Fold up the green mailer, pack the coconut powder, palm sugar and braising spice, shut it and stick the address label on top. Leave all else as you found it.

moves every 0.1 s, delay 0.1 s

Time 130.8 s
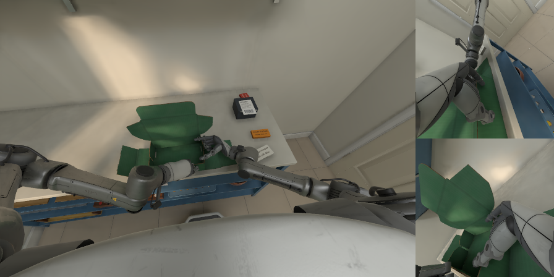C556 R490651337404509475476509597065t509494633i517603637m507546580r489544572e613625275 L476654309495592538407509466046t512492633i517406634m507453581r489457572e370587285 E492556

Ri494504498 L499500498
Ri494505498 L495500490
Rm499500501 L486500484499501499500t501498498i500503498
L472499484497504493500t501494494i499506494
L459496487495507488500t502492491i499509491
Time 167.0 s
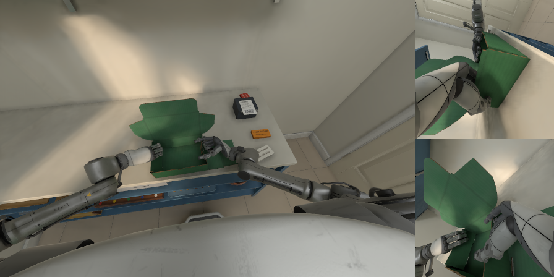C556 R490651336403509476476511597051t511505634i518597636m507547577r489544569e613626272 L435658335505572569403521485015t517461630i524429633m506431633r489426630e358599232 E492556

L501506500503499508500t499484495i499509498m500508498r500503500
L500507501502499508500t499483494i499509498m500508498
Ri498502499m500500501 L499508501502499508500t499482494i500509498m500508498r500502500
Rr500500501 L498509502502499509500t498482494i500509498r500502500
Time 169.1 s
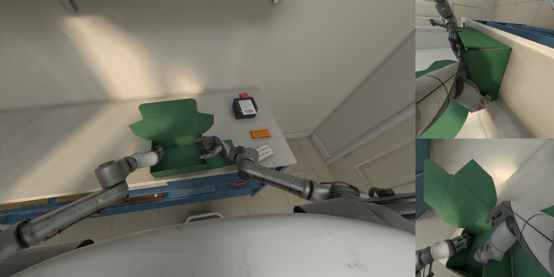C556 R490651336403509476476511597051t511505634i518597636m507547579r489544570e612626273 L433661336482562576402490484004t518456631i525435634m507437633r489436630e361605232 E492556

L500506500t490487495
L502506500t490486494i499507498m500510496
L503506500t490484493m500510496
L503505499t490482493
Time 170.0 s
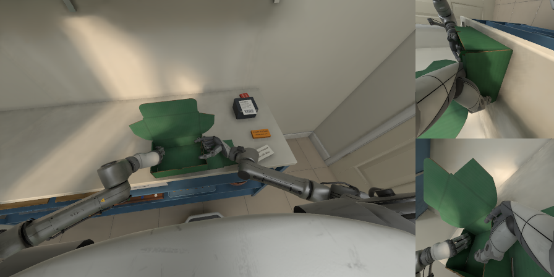C556 R490651336403509476477511597051t511505634i518597636m507547579r489544570e612626272 L434661335480563575402490483004t517459632i524438633m506440632r489437630e363607233 E492556

L501509499503500501500t492488496i500499500m500505498
L501510499503500501500t493489496i500498500
L500511499503500502500t501488496i499503499m500501501
L499510500503500505500t501488496i499503499m500500501
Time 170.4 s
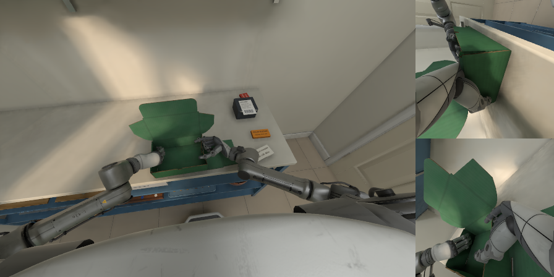C556 R490651336403509476477511597051t511505634i518597636m507547579r489544570e612626273 L434662335480561576402489482006t517461633i525437634m507441632r489436631e364608232 E492556

L498509500503500509500t501488497i499502500
L498507500504500511500t501489497
L498506500503501511500t500490497i500501500
L497506500503501511500t500491497m500501500
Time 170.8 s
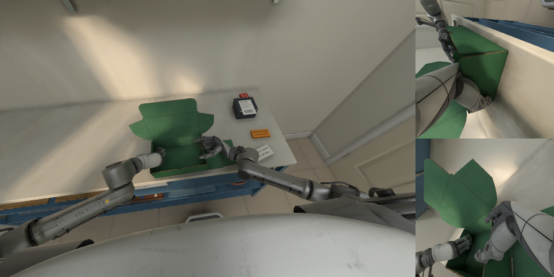C556 R490651336403509476476511597051t511505634i518597636m507547579r489544570e612626273 L434663335472560575404479482006t517460633i524437634m507440634r489436631e364609235 E492556

L497506500503500512500t500492497i500502499
L497506500503499513500t500492498
L497506500502498513500t500493498
L497508500504497510500t500494498
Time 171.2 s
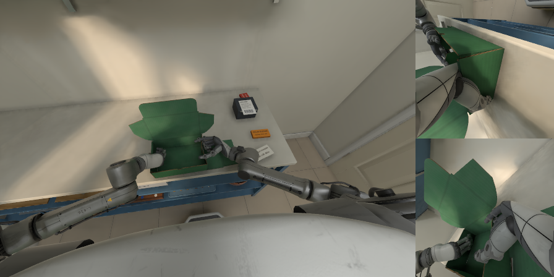C556 R490651336403509476477511597051t511505634i518597636m507547579r489544570e612626273 L433663335466556575407466484007t517458632i524433635m507437635r489436631e364608239 E492556

L498509499505497507500t500494499
L498511499506496506500t500495499
L498512499507496506500t500495498
Lt500494498
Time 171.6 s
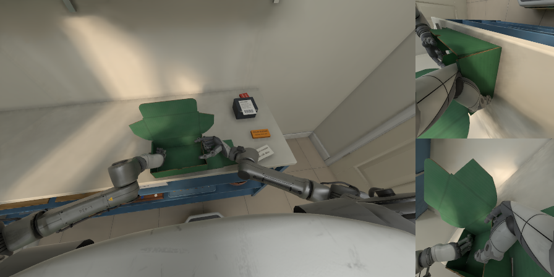C556 R490651336403509476477511597051t511505634i518597636m507547579r489544570e612626273 L433663335465555576409461486008t517458632i524431635m507436635r489436631e364608241 E492556

Lt500495498
Lt500495499
Lt500495499
Lt500494499
L498510500506495505500t500494499
L498509500505495504500t500494499
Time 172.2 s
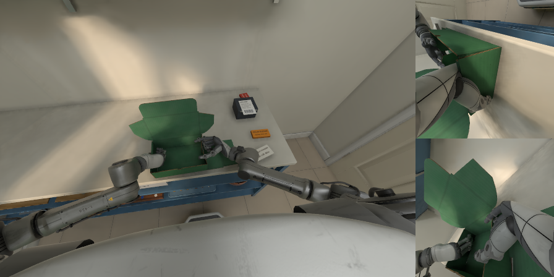C556 R490651336403509476476511597051t511505634i518597636m507547579r489544570e612626273 L433663335465555576409461486008t517458632i524431635m507436635r489436631e364608241 E492556

L499507500504496504500t500494498
L499506500504496505500t500494498
L499507500505496505500t500495498
L499509500506496505500t500495499
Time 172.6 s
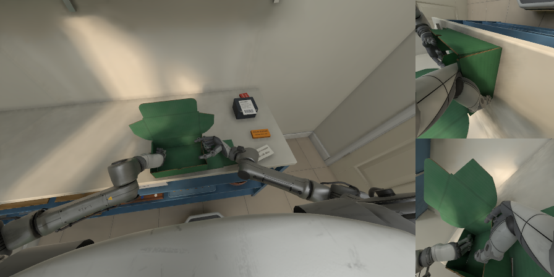C556 R490651336403509476477511597051t511505634i518597636m507547579r489544570e612626272 L433663335465556575409461486008t517458632i524431635m507436635r489436631e364607241 E492556

L499510499507496506500t500495499
L499512499508496506500
L499514499509496506500t500494498
L499515499510496507500t500494498
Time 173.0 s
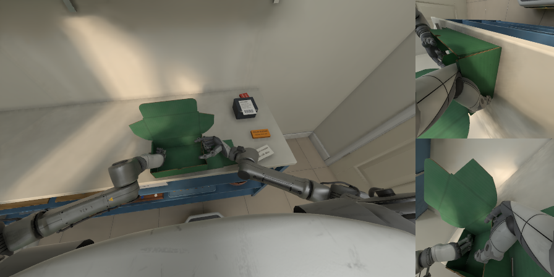C556 R490651336403509476476511597051t511505634i518598636m507547579r489544570e612626273 L433663335465555576409461486008t517458632i524431635m507436635r489436631e365608241 E492556

Lt500494498
L499518498507495504500t500495499
hold
hold
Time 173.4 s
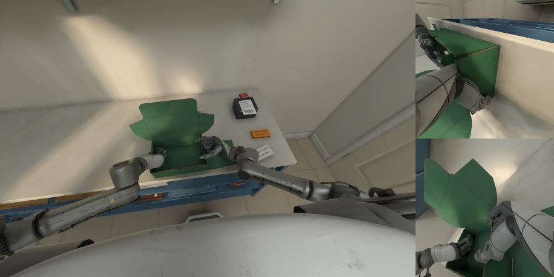C556 R490651336403509476476511597051t511505634i518598636m507547579r489544570e612626273 L433662336464551578410458486009t517458632i525430635m507436636r489436631e365608241 E492556

Lt500494499
Lt500494499
Lt500494499
Lt500494498
L499518498t500496499i499506499m500504499
L499515498504494501500t500499500i500502500m500501500
L498511498502495500500t500501500i500500499m500499500
L497507499501495499500i500499500r500499500
L496502501502496500500t500501500r500498500
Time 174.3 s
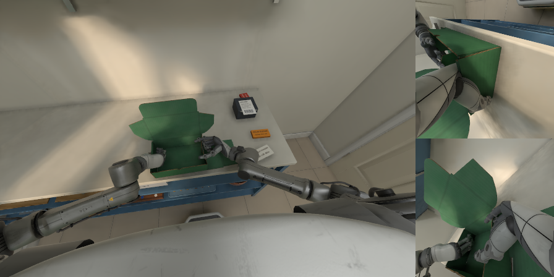C556 R490651336403509476476511597051t511505634i518598636m507547579r489544570e612626273 L433663335464555575409460486012t517460632i525429636m507434636r489436631e364608241 E492556

L496497501502498499500i500499500m500500499r500498500
L496495501500499499500t500502500i500498499m500498499r500496500
L497496501t498509501i500495499m500493499r500492500
L499497500501499499500t499506501i500499500m500496499r500496500
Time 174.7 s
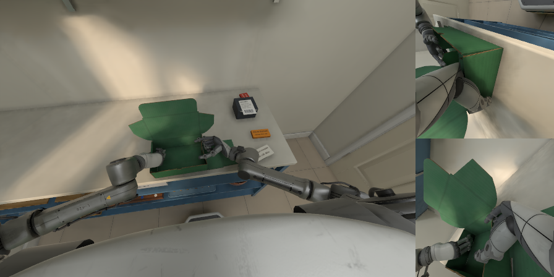C556 R490650336403509476477511597051t511505634i518597636m507547579r489544570e612626272 L432662334464559572408463485017t517461632i525425636m507431636r489433631e363606241 E492556

L503492499502499493500t499506501i500498500m499495499r500496501
L507486499502499487500t499504501m499499500
L507484498495498487500t499504501i500501500
L504485497487497491500i500502500m500501500
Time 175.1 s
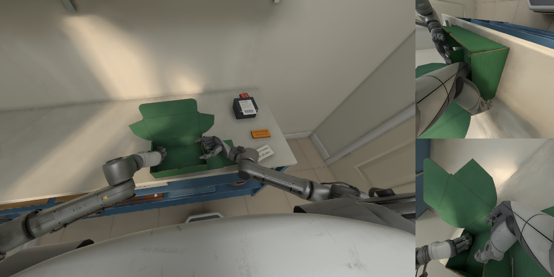C556 R490651336403509476477511597051t511505634i518597636m507547579r489544570e612626272 L433659334469561573406472483029t515469634i525422635m506425635r489427631e363605239 E492556

L503485497483496493500i500503500
L502485496482496494500t500501500i500503500
L501484495481496494500
L501484494481496494500
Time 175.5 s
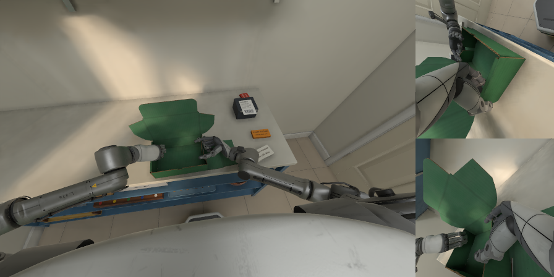C556 R490651336403509476477511597051t511505634i518597636m507547579r489544570e612626272 L435653333474578557404480483030t515472634i525425635m506426635r489426632e358595247 E492556

L500484495481497494500
L500485495481497495500
L500485494481497495500
L500486494481496495500t500499500i500501500m500501500r500502500
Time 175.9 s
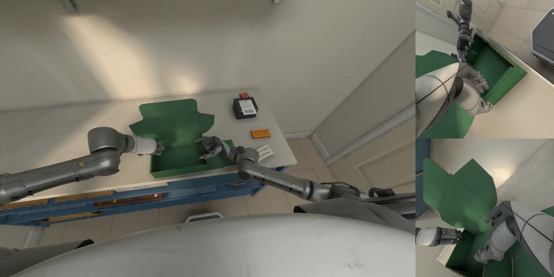C556 R490651336403509476477511597051t511505634i518597636m507547579r489544570e613626272 L435648329478592533403483483030t515472634i525426635m506426635r489426632e354582257 E492556

L499487494481496495500t501495500i500505500m500504500r500506500
L499488494482497495500m500504500
L500492497488498497500t501496500i500505500m500504500r500506500
L501497499t501497500i500505500m500504500r500506500
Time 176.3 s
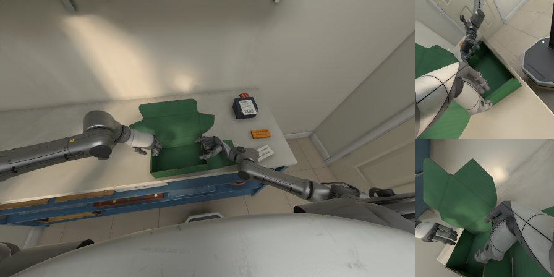C556 R490651336403509476477511597051t511505634i518597636m507547579r489544570e612626272 L435643326484598507403486483023t515468634i525430635m506429635r489431632e354572264 E492556

Lt501497500i500505500m500504500r500506500
L501501500t501496500i500505500m500504500r499506500
L502501500t501496500i500505500m500504500r499506500
L502501500t501496500i500505500m500504500r500506500
